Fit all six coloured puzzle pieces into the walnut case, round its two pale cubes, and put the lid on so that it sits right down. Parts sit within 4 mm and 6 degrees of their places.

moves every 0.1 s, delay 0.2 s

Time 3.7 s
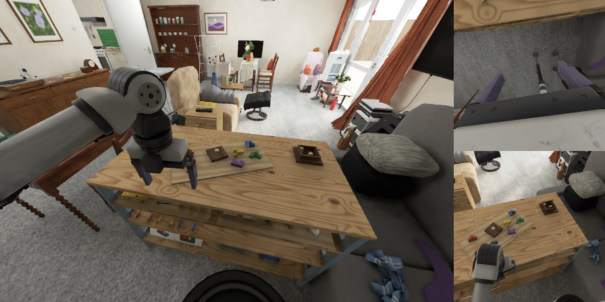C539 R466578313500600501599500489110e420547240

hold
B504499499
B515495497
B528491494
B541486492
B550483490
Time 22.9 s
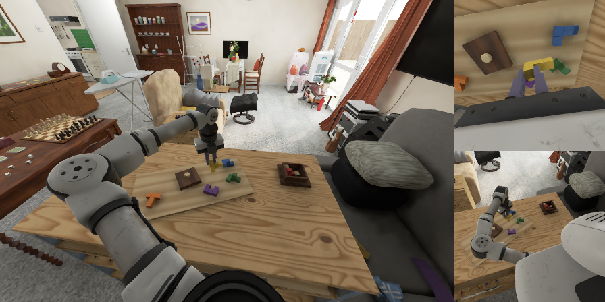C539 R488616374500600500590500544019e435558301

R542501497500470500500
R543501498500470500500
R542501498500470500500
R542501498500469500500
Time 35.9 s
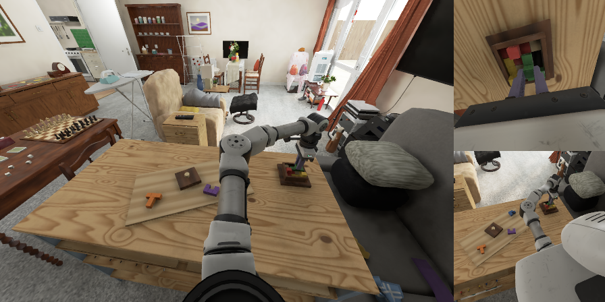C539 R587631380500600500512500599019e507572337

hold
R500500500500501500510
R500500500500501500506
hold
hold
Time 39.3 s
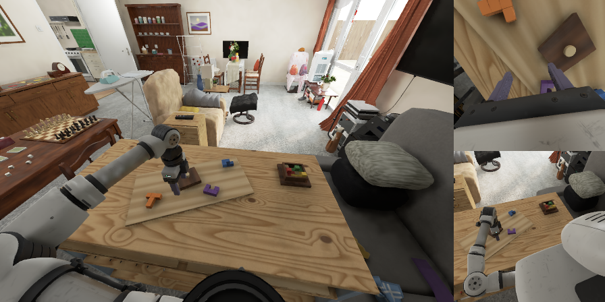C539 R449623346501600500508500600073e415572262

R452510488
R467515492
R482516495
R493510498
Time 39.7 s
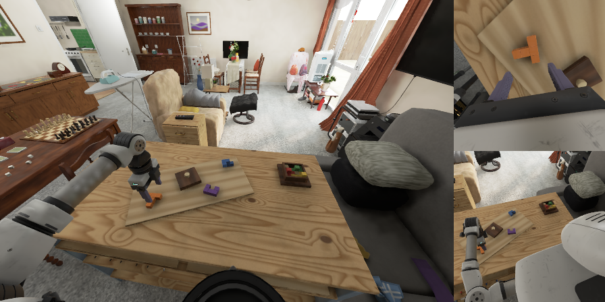C539 R428627341501600500508500600073e413575252

R498503500
hold
R500500500
R500502500
R499509501
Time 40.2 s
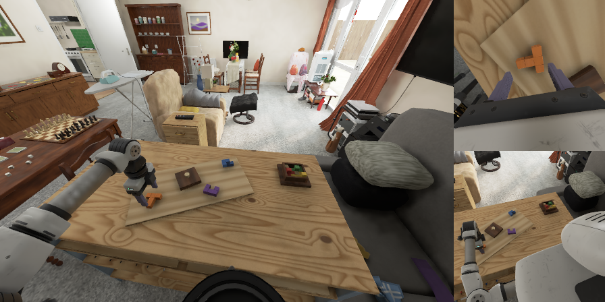C539 R426629340501600500508500600073e413576251

R498517502
R499520501
R500518501500501500480
R500511500
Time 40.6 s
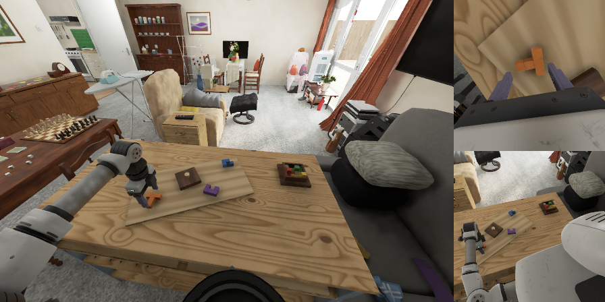C539 R426635341500600500508500600073e413579251

R500505500
hold
hold
hold
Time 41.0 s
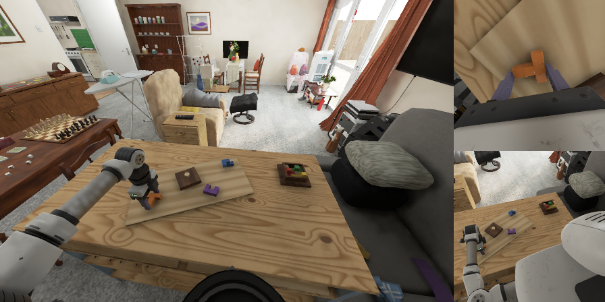C539 R426639341500600500509500600060e413581251

hold
R500488500
R500475500500499500504
R501465500
R504463501500498500500
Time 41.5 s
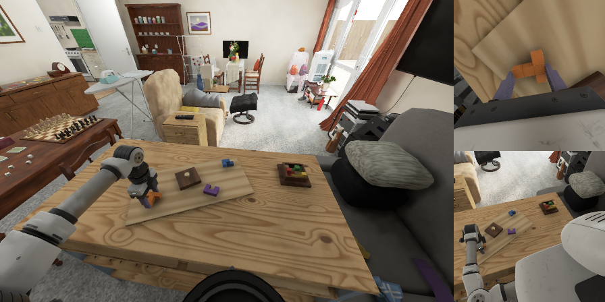C539 R426633341500600500508500600060e413578251

R513472503500493500500
R524484506500486500500
R534494508500480500500e502496516
R541499509500477500500e502498518
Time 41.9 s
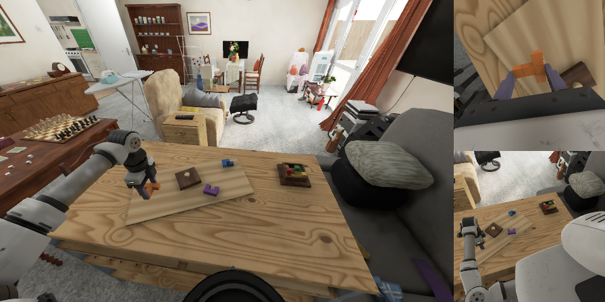C539 R431621342500600500496500600060e414571254

R545501510500475500500e504496524
R547501511500473500500
R547502511500472500500
R547501511500472500500
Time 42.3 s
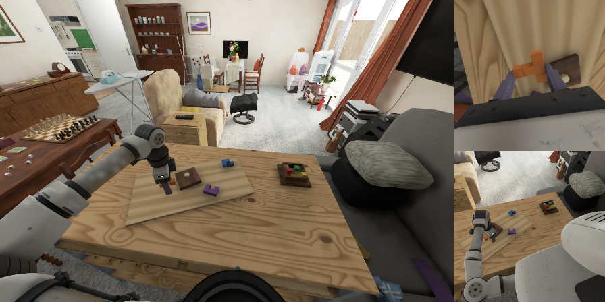C539 R451621346500600500460500592060e415569263

R547501511500473500500
R548501511500473500500
R547501511500472500500
R547501511501472500500
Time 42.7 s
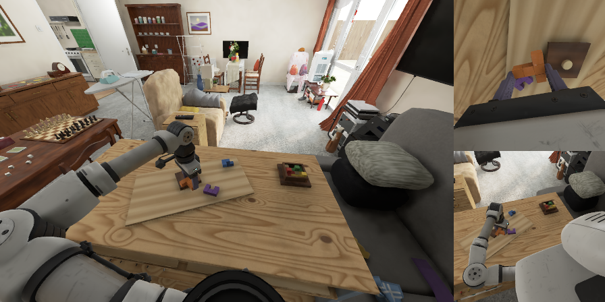C539 R471622351500600499426500567060e420565277

R547501511501473500500
R548501511500473500500
R548501511500472500500
R547501511501472500500e525495534
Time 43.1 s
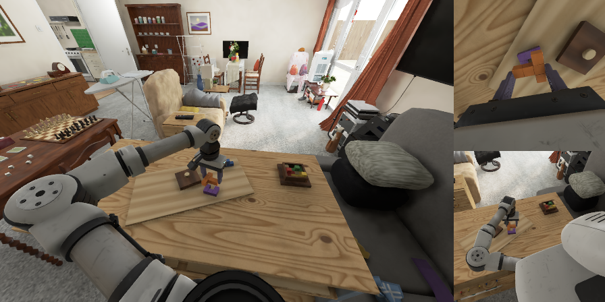C539 R492622356500600500405500532060e428561292

R547500511501472500500e527496533
R547500511500473500500
R547501511500473500500
R547501510501472500500
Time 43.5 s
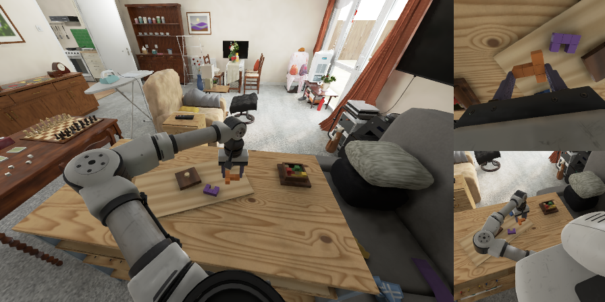C539 R513623361500600500401500490060e440559307

R547501511501472500500
R547501511501473500500
R547501511500473500500
R547501511500473500500
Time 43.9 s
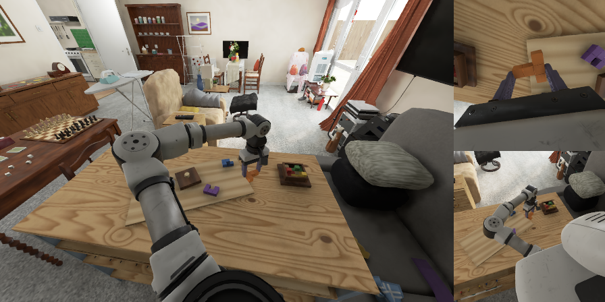C539 R534623365500600500413500450060e456556320

R547500511501473500500
R548500511501472500500
R547501511501472500500
R547501510501473500500
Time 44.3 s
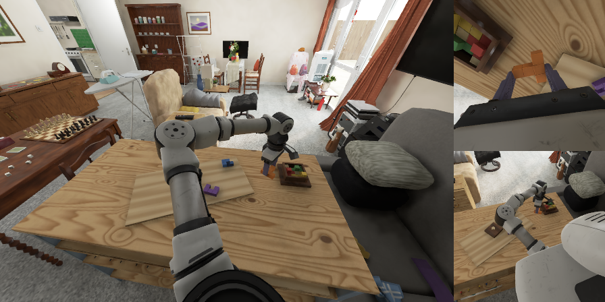C539 R555623370500600500441499419060e475555329

R545501510501475500500
R541501509501477500500
R530501507500482499500
R520500505500488499500
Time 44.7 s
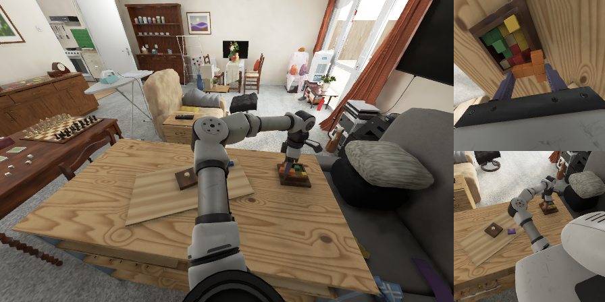C539 R575624374499600500476500403060e495556333

R509500503
hold
R500500500500500500500
hold
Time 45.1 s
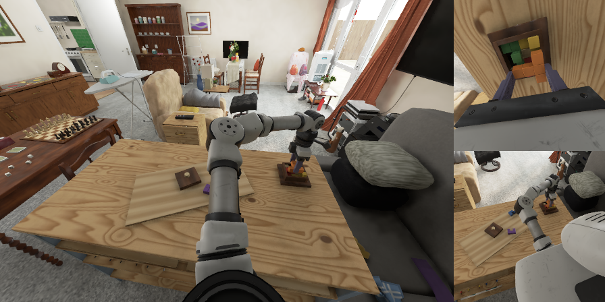C539 R580624375500600500487500401060e500557334

hold
R500501500500499500500
R500504500
R501509500
R501512500
R500514500
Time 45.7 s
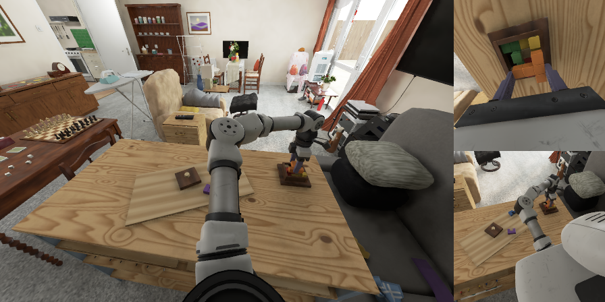C539 R580626376500600500488500401060e500558334

R500513500
R500507500
R500502500
hold
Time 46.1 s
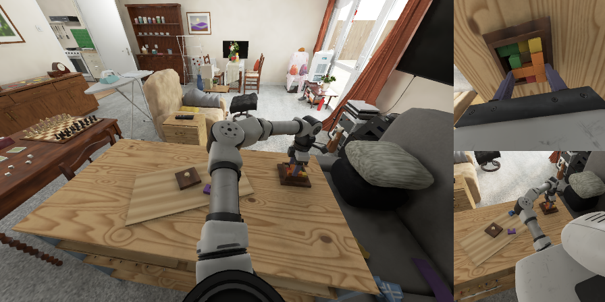C539 R580631375500600499488499401060e500560334

hold
R500500500500500500510
R500500500500500500506
hold
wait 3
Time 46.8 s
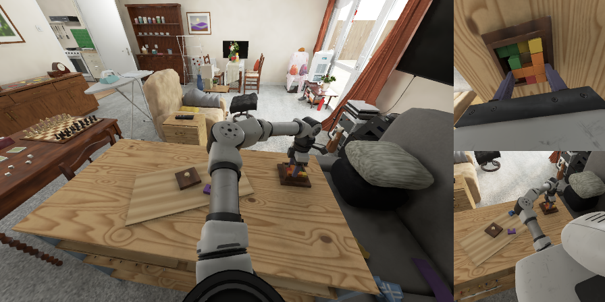C539 R580631375500600500488500401066e500560335

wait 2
R500489500
R498479500500501500486
R490477502500504500500
R481482504500509500500
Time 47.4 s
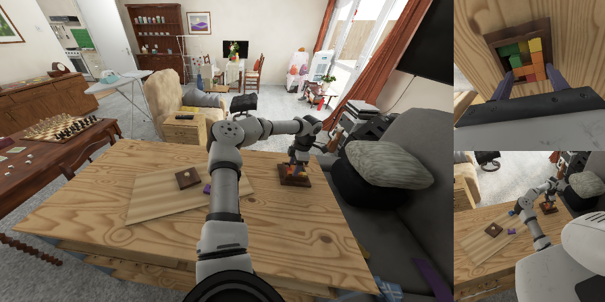C539 R580627375500600500487500401066e500558334

R470490508500514500500e475499498
R461498510500518500500
R455501511500521500500
R452501512500523500500
